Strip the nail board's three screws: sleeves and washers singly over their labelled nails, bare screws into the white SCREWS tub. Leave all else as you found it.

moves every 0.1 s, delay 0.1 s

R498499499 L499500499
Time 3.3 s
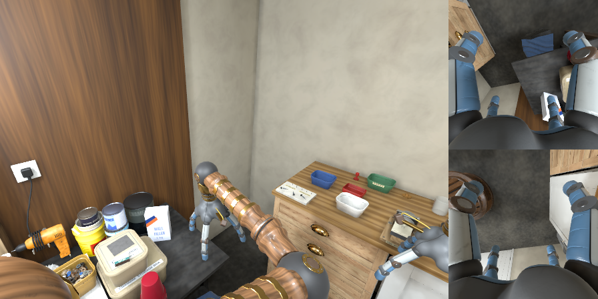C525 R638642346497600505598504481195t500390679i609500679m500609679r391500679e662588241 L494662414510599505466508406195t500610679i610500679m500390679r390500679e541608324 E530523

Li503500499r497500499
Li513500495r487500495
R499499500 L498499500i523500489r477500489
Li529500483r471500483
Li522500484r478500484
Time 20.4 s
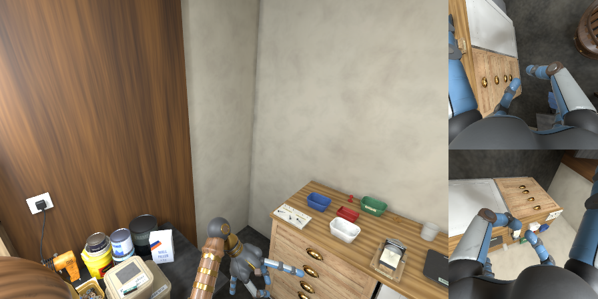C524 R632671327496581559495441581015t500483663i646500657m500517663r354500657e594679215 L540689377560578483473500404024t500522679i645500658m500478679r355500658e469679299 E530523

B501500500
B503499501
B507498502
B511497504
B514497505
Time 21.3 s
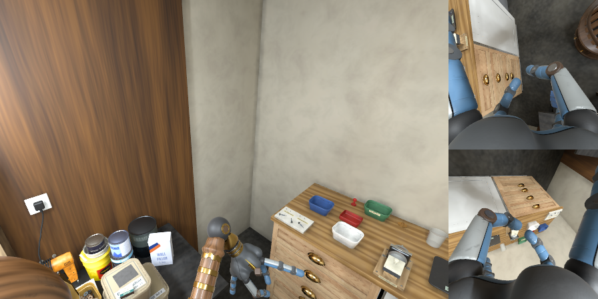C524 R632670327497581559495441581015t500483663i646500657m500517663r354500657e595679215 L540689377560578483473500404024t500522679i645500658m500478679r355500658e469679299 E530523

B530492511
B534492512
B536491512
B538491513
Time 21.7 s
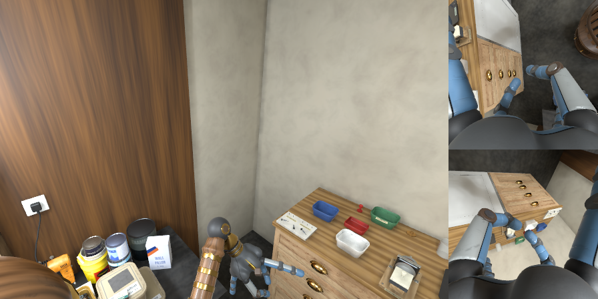C524 R632670327497581559495441581015t500483663i646500657m500517663r354500657e595679215 L540689378560578483473500404024t500522679i645500658m500478679r355500658e469679300 E530523

B541490514
B543490514
B545489515
B547489516
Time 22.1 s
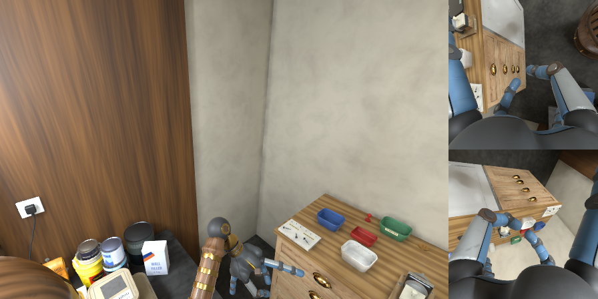C524 R632670327497581559495441581015t500483663i646500657m500517663r354500657e595679215 L540689377560578483473500404024t500522679i645500658m500478679r355500658e469679299 E530523

B548488517
B549488517
B551488517
B551488517
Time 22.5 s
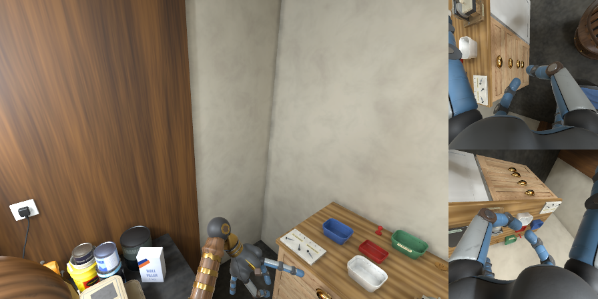C524 R632671327496581559495441581015t500483663i646500657m500517663r354500657e594679215 L540689377560578483473500404024t500522679i645500658m500478679r355500658e469679299 E530523

B552488518
B552488518
L499499499 B552487518
B552487518
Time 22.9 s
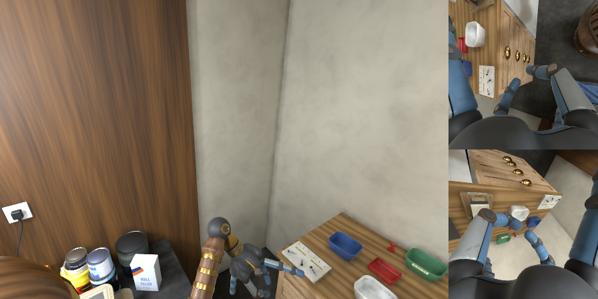C524 R632671327496581559495441581015t500483663i646500657m500517663r354500657e594679215 L540689377560578483473500404024t500522679i645500658m500478679r355500658e469679299 E530523

B552488518
B551488517
B550488517
B548488517
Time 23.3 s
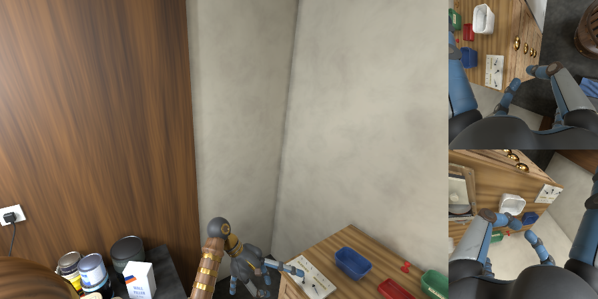C524 R632671327496581559495441581015t500483663i646500657m500517663r354500657e594679215 L540689377560578483473500404024t500522679i645500658m500478679r355500658e469679299 E530523

B547489516
B546489515
B544489515
B542490515
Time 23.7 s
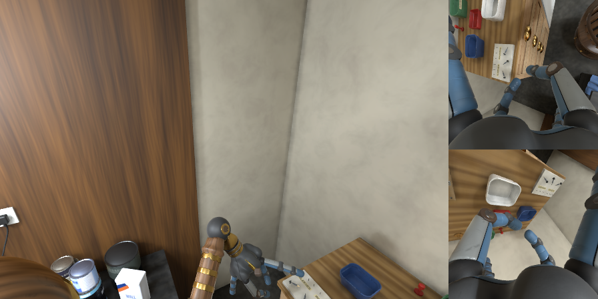C524 R632670327496581559495441581015t500483663i646500657m500517663r354500657e594679215 L540689377560578483473500404024t500522679i645500658m500478679r355500658e469679299 E530523

B539491514
B537491512
B534492511
B531492511
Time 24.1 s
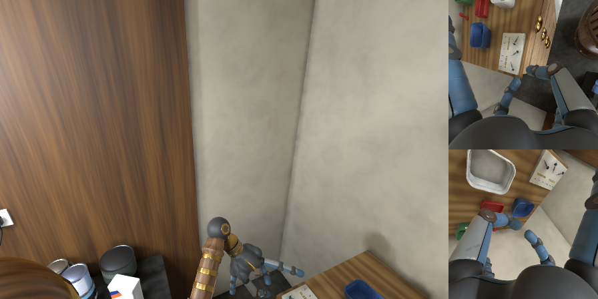C525 R632671327496581559495441581015t500483663i646500657m500517663r354500657e594679214 L539689377560578483473500404024t500522679i645500658m500478679r355500658e469679298 E530523

B529493510
B526494509
B522495508
B519495506
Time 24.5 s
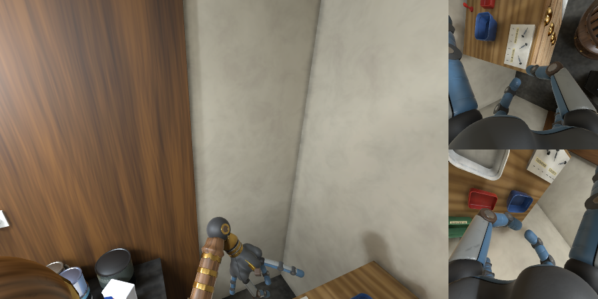C524 R632671327496581559495441581015t500483663i646500657m500517663r354500657e594679215 L539689377560578483473500404024t500522679i645500658m500478679r355500658e468679299 E530523

B516496505
B512497504
B508498503
B505498502
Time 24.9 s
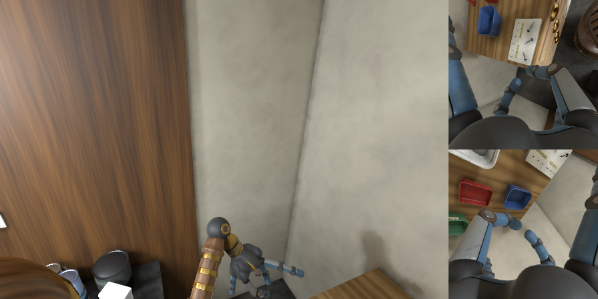C525 R632671327496581559495441581015t500483663i646500657m500517663r354500657e594679214 L539689377560578483473500404024t500522679i645500658m500478679r355500658e468679298 E530523

hold
hold
hold
E488510
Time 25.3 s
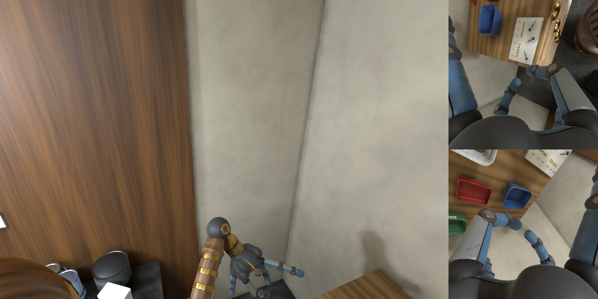C524 R632670327496581559495441581015t500483663i646500657m500517663r354500657e594679215 L539689377560578483473500404024t500522679i645500658m500478679r355500658e469679299 E530523

E462531
E429558
E400582
E383595
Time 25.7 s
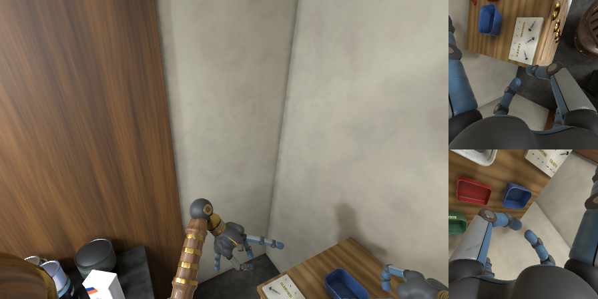C531 R617667345488581558484441579015t500483663i646500657m500517663r354500657e595676228 L518686382562578491486500401024t500522679i645500658m500478679r355500658e459676295 E522530

E383594
E402580
E435553
hold
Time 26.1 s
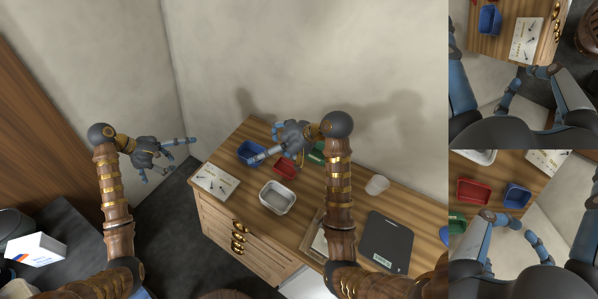C554 R545658391462581545449441562015t500483663i646500657m500517663r354500657e581666278 L441676376558578522535500406024t500522679i645500658m500478679r355500658e430666271 E494553

hold
hold
hold
hold
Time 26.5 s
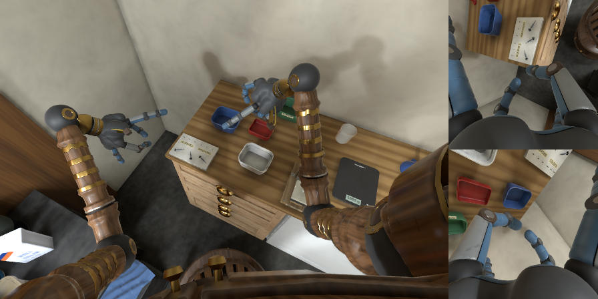C559 R526656396457581541442441556015t500483663i646500657m500517663r354500657e575664289 L424675370556578528545500411024t500522679i645500658m500478679r355500658e426664265 E487558

hold
R498500499501495503500 L506510503501503498500
R495501499502489507500 L512523507501507496500
R492502499503482510500 L519537512502512494500
R489503500504477513500 L524546516503514493500
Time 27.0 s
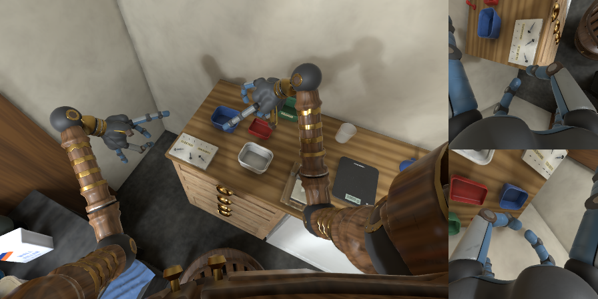C559 R525656397450578538440437550015t500483663i646500657m500517663r354500657e575665288 L427680372560576526541499409024t500522679i645500658m500478679r355500658e426664265 E487558

R489504500504475515500 L526549517503514493500
R489503500503475516500 L524547516503514493500
R488503500504475515500 L517539511502510496500
R487503500504475515500 L509528505501505498500
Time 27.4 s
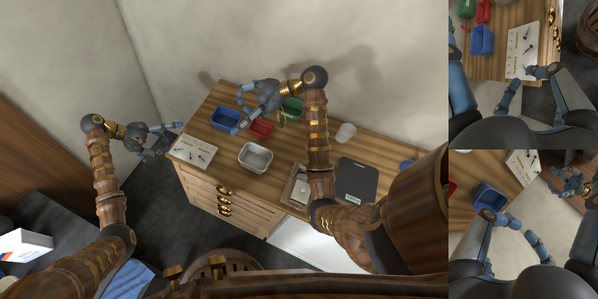C559 R518658396425563518441423524015t500483663i646500657m500517663r354500657e579663291 L438701379573567513518499402024t500522679i645500658m500478679r355500658e425661272 E487558

R487503499504475515500 L503515500
R487503499504476515500 L500505499
R490502500503481512500
R493501500502487508500
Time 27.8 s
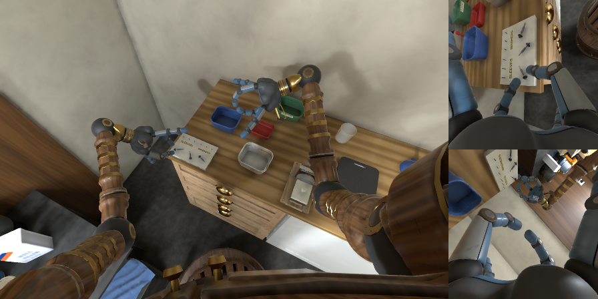C560 R512659395411544489456410498015t500483663i646500657m500517663r354500657e583657302 L441709380575566510514500401024t500522679i645500658m500478679r355500658e424660274 E487558

R496500499501493504500
L500499498
hold
hold
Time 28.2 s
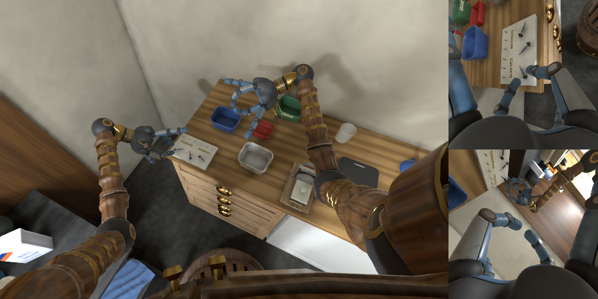C560 R510659395410537478464407491015t500483663i646500657m500517663r354500657e584654308 L441709380574566510514500401024t500522679i645500658m500478679r355500658e424660274 E487558

hold
hold
R499499499
hold
R499499499
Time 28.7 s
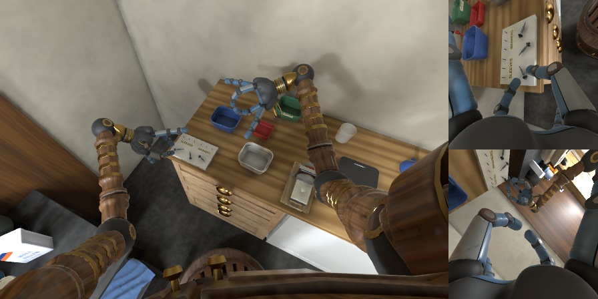C560 R510659395410537478464407491015t500483663i646500657m500517663r354500657e584654308 L441709380574566510514500401024t500522679i645500658m500478679r355500658e424660274 E487558

R498499499
hold
hold
hold
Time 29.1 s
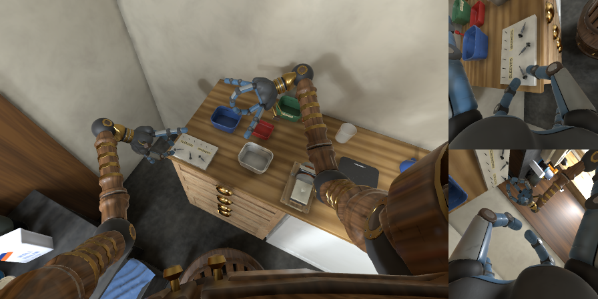C560 R510659395410537478464407491015t500483663i646500657m500517663r354500657e584654308 L441709380574566511514500401024t500522679i645500658m500478679r355500658e424660274 E487558

L501502501
L502505504
L503508505
L503510506
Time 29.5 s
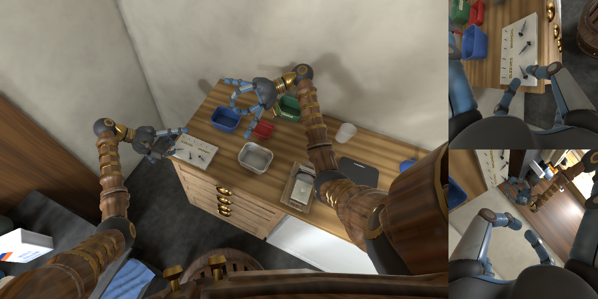C559 R510659395410537478464407491015t500483663i646500657m500517663r354500657e584654308 L442711382574566510514500401024t500522679i645500658m500478679r355500658e424660275 E487558

L502509504
L501507500
L500505499
L500503499
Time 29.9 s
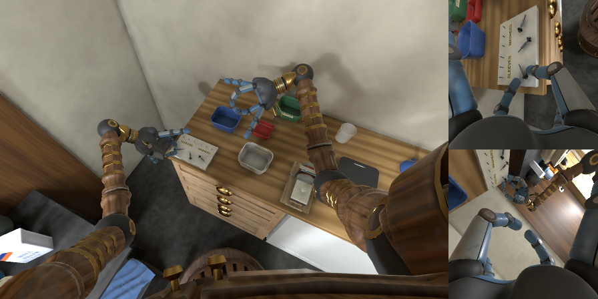C560 R510659395410537478464407491015t500483663i646500657m500517663r354500657e584654308 L443715383574566510514500401024t500522679i645500658m500478679r355500658e424659277 E487558

hold
hold
Lt500498500m500502500
Lt500495500m500505500
hold
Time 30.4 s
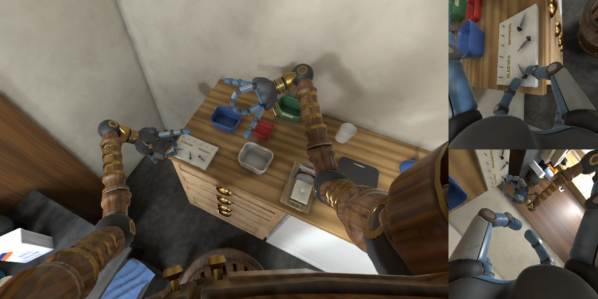C559 R510659395410537478464407491015t500483663i646500657m500517663r354500657e584654308 L443715383574566510514500401023t500521679i645500658m500479679r355500658e424659277 E487558

Lt500495500m500505500
Lt500494500m500505500
Lt500494499m500505500
Lt500493499m500506500
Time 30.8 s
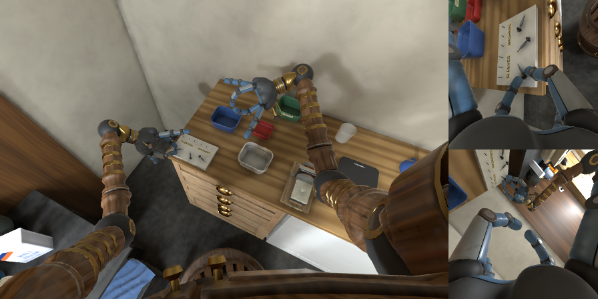C559 R510659395410537478464407491015t500483663i646500657m500517663r354500657e584654309 L443715383574566510514500401013t500517680i645500658m500485679r355500658e424659278 E487558

Lt500492499m500506500
Lt500496497m500504497
Lt500493495i496500503m500509494r504500504
L500501500t500490493i492500506m500513491r508500506
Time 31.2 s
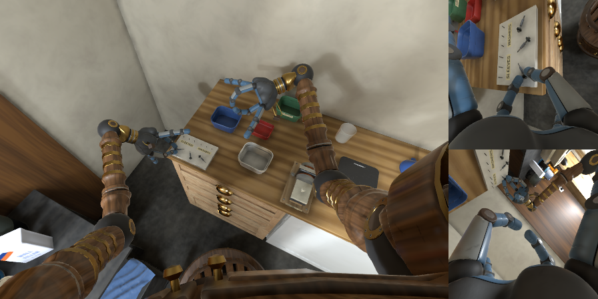C559 R510659396410537478464407491015t500483663i646500657m500517663r354500657e584654309 L443715383575566510514499401008t500515680i645500658m500487680r355500658e424659278 E487558

Li492500506m500511493r508500506
Li492500506r508500506
Li492500505r508500506
Li492500505m500511494r508500505
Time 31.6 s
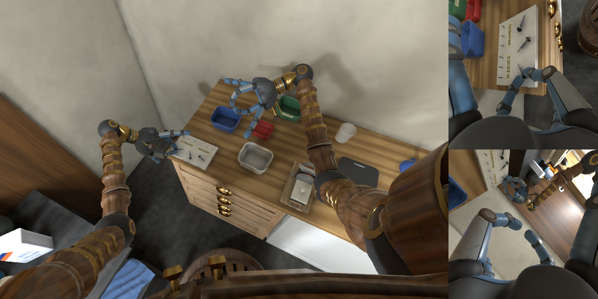C559 R510659395410537478464407491015t500483663i646500657m500517663r354500657e584654309 L443715383574566510514499401007t500515679i636500665m500488678r364500665e424659277 E487558

Li492500505r508500505
Li494500504r508500505
Li494500504r508500505
Li494500504r509500505
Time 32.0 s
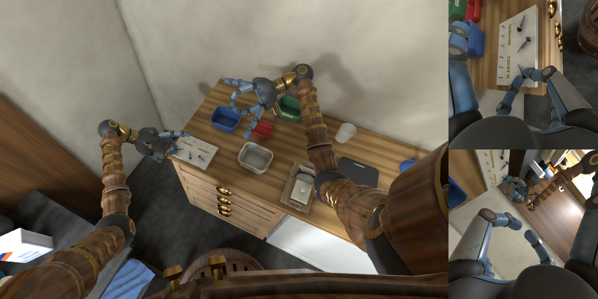C559 R510659395410537478464407491015t500483663i646500657m500517663r354500657e584654309 L443715383574566510514500401007t500515679i626500671m500488678r374500672e424659277 E487558

L499499499i493500504
L499497499i493500504r505500502
L500491499501500499500t500491496i494500503m500510495r504500501
L500477499501499496500t500494497i497500501m500506497r501500500
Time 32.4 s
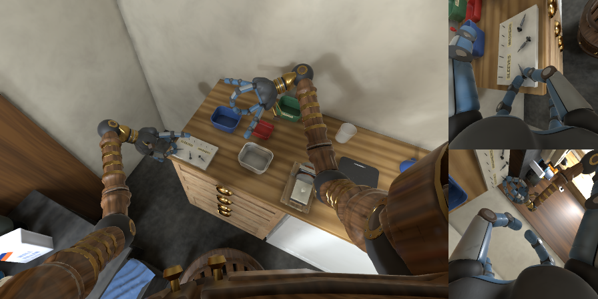C560 R510659395410537478464407491015t500483663i646500657m500517663r354500657e584654308 L443715383574566510514500401007t500514679i619500676m500488679r383500676e424659277 E487558

L499463498502499492500t500495498i504500498m500506497r495500498
L499450498503498487500i507500496m500507496r492500496
L501443499503497484500t500494497i506500497m500509495r494500497
R497500498 L511446500503498482500t500493496i502500499m500510495r499500499
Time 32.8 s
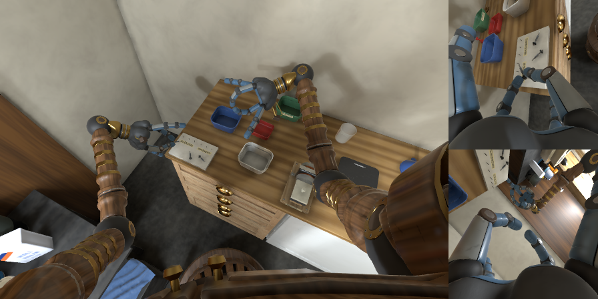C560 R510659395410537478464407491015t500483663i646500657m500517663r354500657e584654308 L443696383583554515517501402008t500514680i622500674m500487679r378500674e424659276 E487558

R493502497 L525455501504498481500i497500502m500511494r503500502
R478509494 L542467503504497481500t500492495i495500503m500512493r505500503
R465514490e489504497 L553477503504497482500t500491495i495500503m500513492r505500502
R464514489e490504496 L547484502503498485500i496500502r504500502
